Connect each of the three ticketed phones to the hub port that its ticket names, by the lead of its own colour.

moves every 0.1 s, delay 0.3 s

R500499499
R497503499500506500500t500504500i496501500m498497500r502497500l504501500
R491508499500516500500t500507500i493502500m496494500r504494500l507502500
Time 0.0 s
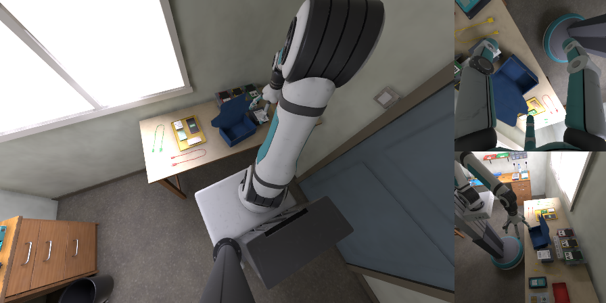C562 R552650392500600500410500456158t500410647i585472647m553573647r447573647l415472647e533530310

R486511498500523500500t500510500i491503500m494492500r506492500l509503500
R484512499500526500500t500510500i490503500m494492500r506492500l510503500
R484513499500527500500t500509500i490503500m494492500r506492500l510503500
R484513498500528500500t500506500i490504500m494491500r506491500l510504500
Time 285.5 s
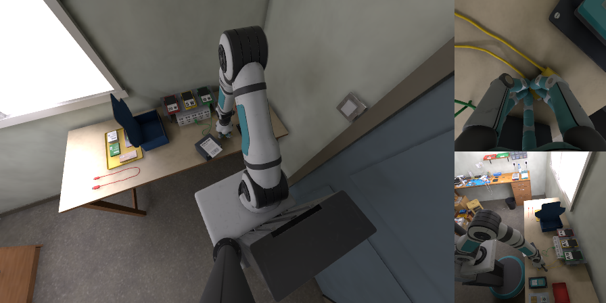C562 R495706393499599514506514401014t500487644i512496644m512510645r488510645l489496644e509552343

R501498500
R501496500
R501494499
R501492499
R500490499
R500488500
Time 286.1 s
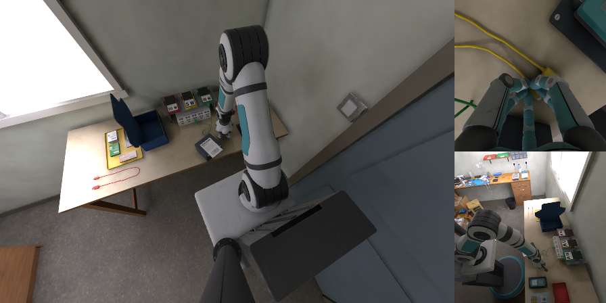C562 R495705393499599514506514401015t500487644i512496644m513511646r488510645l489496644e509551342

R501486500
R501486499
R501491499
hold
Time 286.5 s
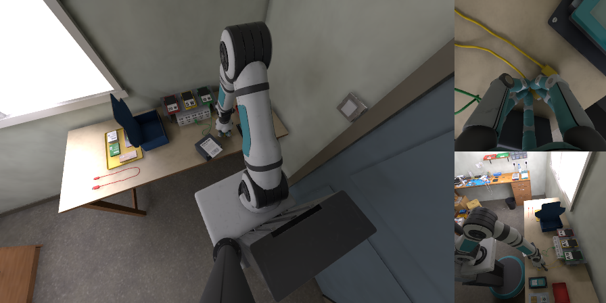C562 R495700393499599514506514401015t500487644i512496644m513511646r488510645l489496644e510548339

hold
hold
hold
hold
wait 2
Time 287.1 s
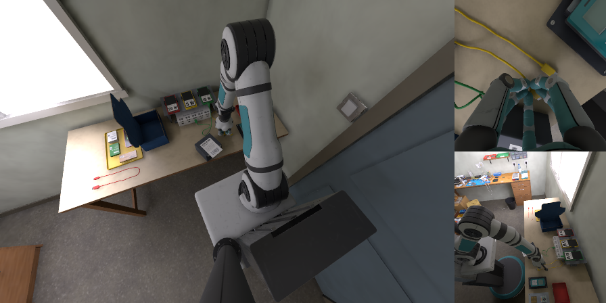C562 R495698393499599514506514401014t500487644i512496644m513511646r488510645l489496644e510547337

R499494502500506500500
R497489506500512500500
R494484509500517500500
R492481511500520500500
R491481512500521500500
R491482513500522500500
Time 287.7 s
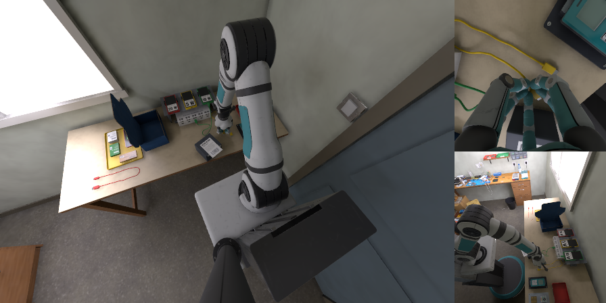C562 R494694395501599514490514401014t500487644i512496644m513511646r488510645l489496644e510545336

R490483513499523501500
R489483513499522501500
R488484514500522500500
R487485515500522500500
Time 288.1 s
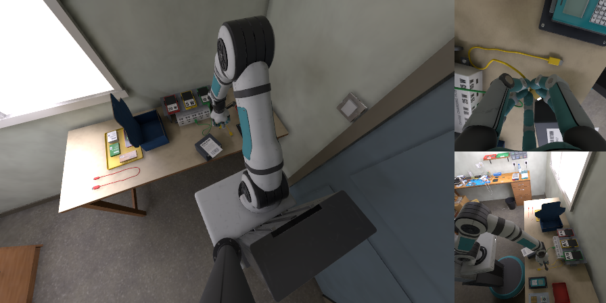C562 R489687401505599512459513410014t500487644i512496644m513511646r488510645l489496644e508544334

R487486515500522500500
R487487514500522500500
R486488514500523501500
R486488515500523501500
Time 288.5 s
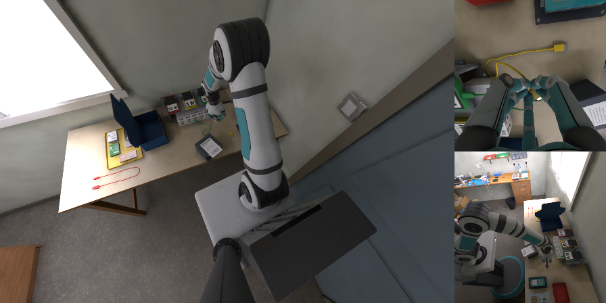C562 R484680407509599509432513428014t500487644i512496644m513511646r488510645l489496644e506546335

R486490515500522501500
R485492514500522500500
R484493514500522500500
R484494515500522501500
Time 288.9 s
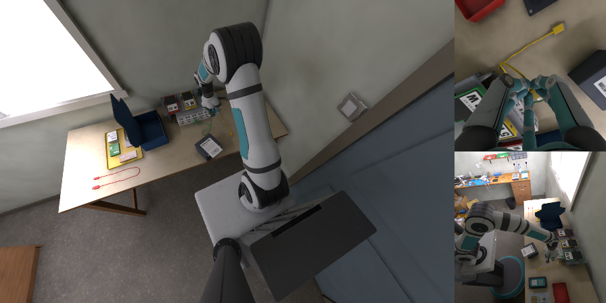C562 R477676413511599506412512455014t500487644i512496644m513511646r488510645l489496644e503549337

R484496515500522501500
R483498515500522501500
R482499515500522501500
R482500514500522501500
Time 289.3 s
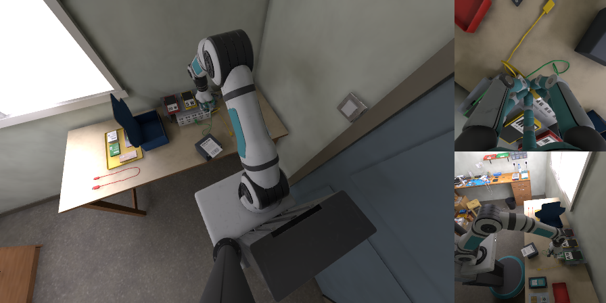C562 R470674420511599502402512486014t500487644i512496644m513511646r488510645l489496644e499555342

R482501514500522501500
R483501514501522500500
R485500512501519500500
R488500510500515501500
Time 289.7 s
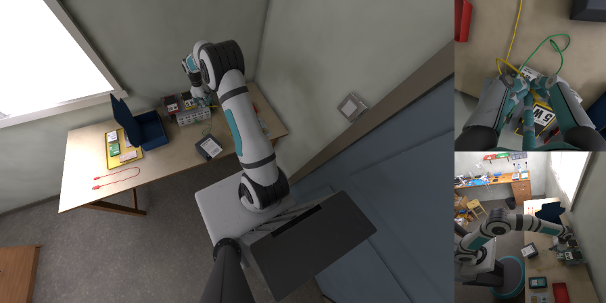C562 R462674426511599497402511519014t500487644i512496644m513511646r488510645l489496644e495563347

R494500505500508501500
hold
hold
hold
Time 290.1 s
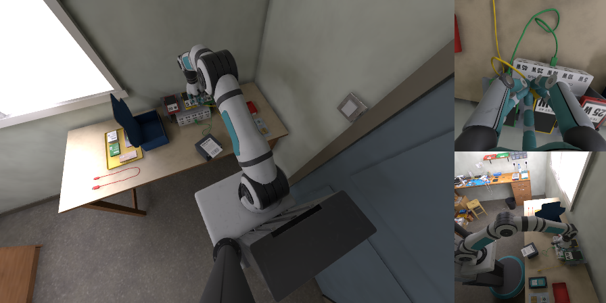C562 R456674430510599495409511540014t500487644i512496644m513511646r488510645l489496644e493570350

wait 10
R502499500500501500500
hold
hold
R494503502
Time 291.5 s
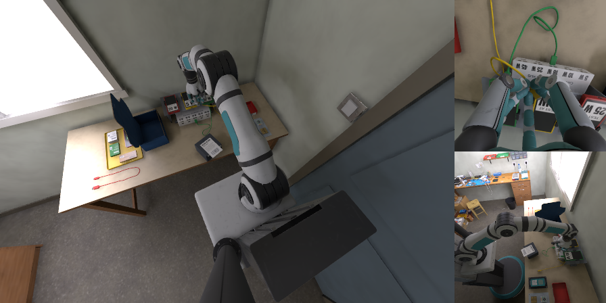C562 R456674430510599496409510540014t500487644i512496644m513511646r488510645l489496644e493569350

R487508504
R488511504
R494511502
R499509500
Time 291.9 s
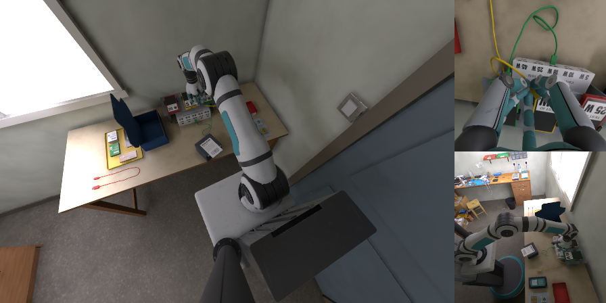C562 R454675431510599496409511541014t500487644i512496644m513511646r488510645l489496644e491573352

R501505499
R502503499
R502503499
R502503500
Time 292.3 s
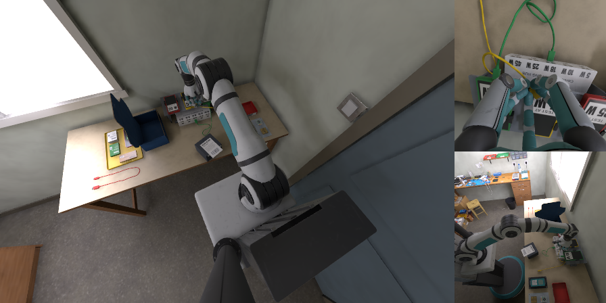C562 R452680432510599495409511541014t500487644i512496644m513511646r488510645l489496644e490576353

hold
hold
R502500499
R502497499
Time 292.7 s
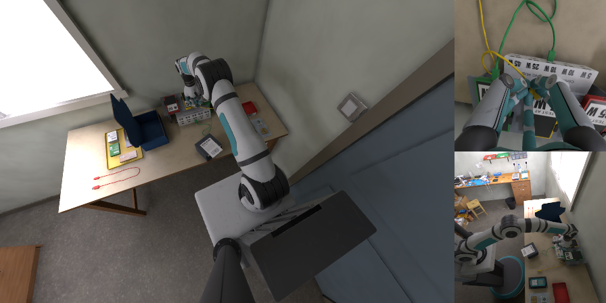C562 R451680433509599496409510541014t500487644i512496644m513510645r488510645l489496644e490576353

R501494497500503500500
R500492494500508500500
R497494489500515500500
R496497485500521500500
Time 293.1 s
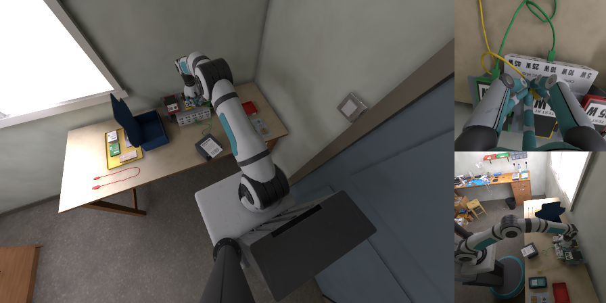C562 R452680432510599496410511541014t500487644i512496644m513511646r488510645l489496644e490575352

R495500483500523500500
R495500483499524500500
R495500483499524500500
R496500483499524500500
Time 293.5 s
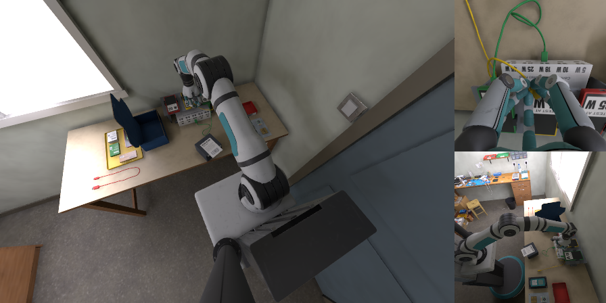C562 R450678427508599493422511562014t500487644i512496644m513511646r488510645l489496644e490572350

R496502485499522500500
R496505490500518500500
R497509497500511500500
R498511502500505500500
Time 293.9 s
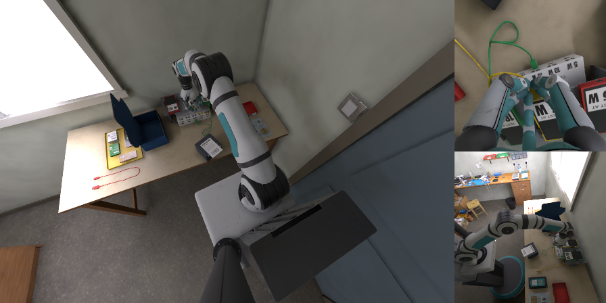C562 R447679421506599490446512583014t500487644i512496644m513511646r488510645l489496644e489569348

R500507502
R501502501
hold
hold
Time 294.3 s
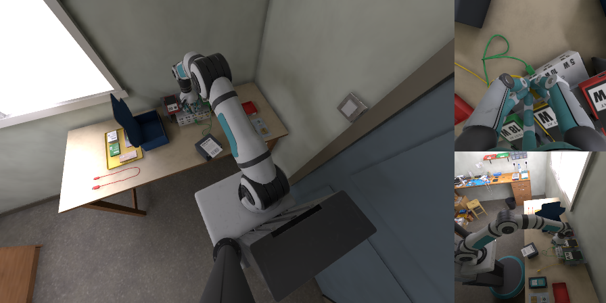C562 R445683419505599489462512592014t500487644i512496644m513510646r488510645l489496644e488571349

hold
hold
hold
hold
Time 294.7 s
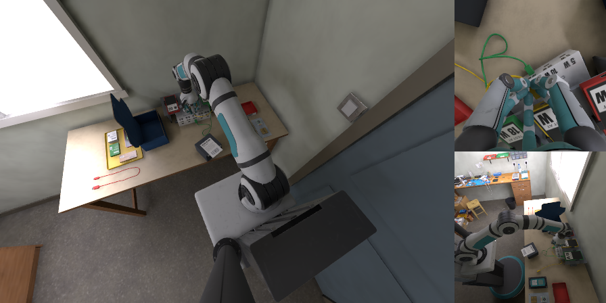C562 R445683419505599489462512592014t500487644i512496644m513510646r488510645l489496644e488572349

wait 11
R502498501501502505500
R502498502501503508500
R502497503501502506500
R500498503
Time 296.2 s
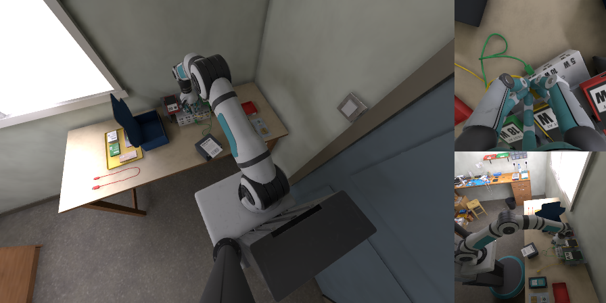C562 R445684419504599489462511592014t500487644i512496644m513510646r488510645l489496644e489571349

R500499502
R500500501
hold
hold
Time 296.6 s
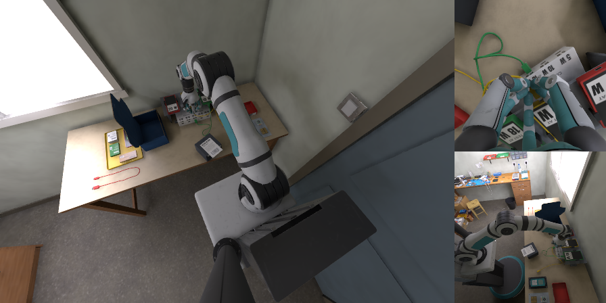C562 R445683421497599490464508593014t500487644i512496644m513510646r488510645l489496644e490570349

hold
hold
hold
R501499501t500502499i497501499m493497497r507497497l503501499
R501499501501500501500t500504498i494502497m491494495r509494495l506502497
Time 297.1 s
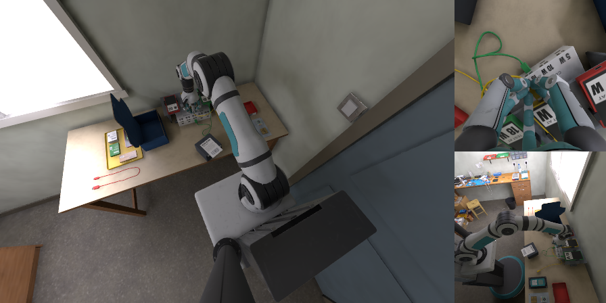C562 R445683421497599491464508593014t500487644i512496644m513510646r488510645l489496644e490570349

R501499502502500501500
R500498502t500504498i495502497m491494495
R499498503t500504498m490495495l505502497
R500499504
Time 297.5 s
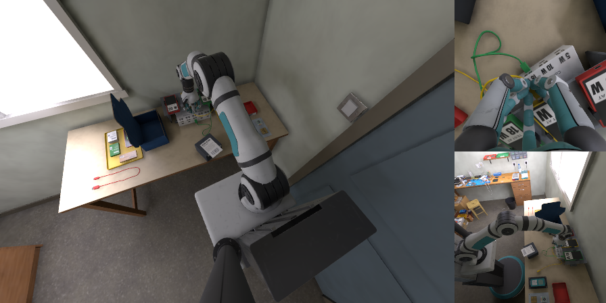C562 R445683422496600492463506593013t500488644i510497643m513509645r488509645l490496643e491570349

hold
hold
hold
hold
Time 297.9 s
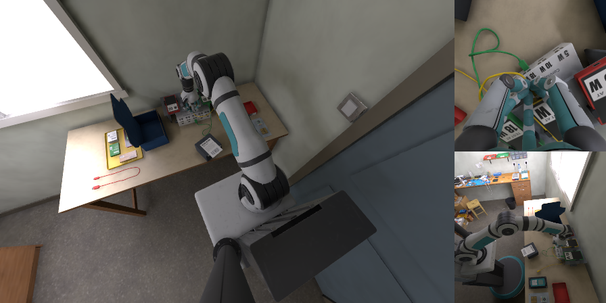C562 R444683423496600492463506593011t500488644i509497643m511509645r489509644l491496643e490571350

Rt500498501i503499502m496502500r503502500l497500502
hold
Rt500499501m496501499
Rr504500499l499500500
